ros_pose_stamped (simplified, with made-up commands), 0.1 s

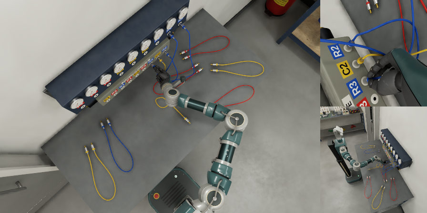R 688 -442 171, 100 -1 1, 0 -55 -84, 0, tips 12 40 124, 21 54 125, 4 54 124, -10 41 66, -22 39 59. Base. Camera 323 -125 1322, 16 -15 -97, -69 -72 0
pose: {position: {x: 0.6879, y: -0.4417, z: 0.1712}, orientation: {x: -0.618, y: 0.339, z: -0.626, w: 0.335}}
gripper: {position: 0.0000}
thumb: {thumb_x: 0.0122, thumb_y: 0.0401, thumb_z: 0.1238}
index: {index_x: 0.0209, index_y: 0.0544, index_z: 0.1254}
middle: {middle_x: 0.0045, middle_y: 0.0544, middle_z: 0.1242}
ring: {ring_x: -0.0100, ring_y: 0.0408, ring_z: 0.0664}
little: {little_x: -0.0217, little_y: 0.0388, little_z: 0.0594}
base: {forward: 0.0000, left: 0.0000, turn_left: 0.000}

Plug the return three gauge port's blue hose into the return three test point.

pose: {position: {x: 0.6883, y: -0.4410, z: 0.1689}, orientation: {x: -0.620, y: 0.341, z: -0.623, w: 0.333}}
thumb: {thumb_x: 0.0102, thumb_y: 0.0401, thumb_z: 0.1238}
index: {index_x: 0.0209, index_y: 0.0538, index_z: 0.1252}
middle: {middle_x: 0.0035, middle_y: 0.0544, middle_z: 0.1262}
ring: {ring_x: -0.0100, ring_y: 0.0400, ring_z: 0.0657}
little: {little_x: -0.0215, little_y: 0.0388, little_z: 0.0595}
base: {forward: -0.0002, left: 0.0001, turn_left: -0.001}
